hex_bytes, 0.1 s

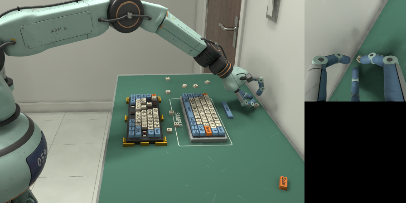R 367 500 1058, 74 67 -1, -67 74 1, 26, tips 0 -21 133, 18 11 133, -18 10 132. Base. Camera 540, 0 43 90, 100 0 0

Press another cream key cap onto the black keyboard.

801803840800800800D0B800800800800800800800800800800800800
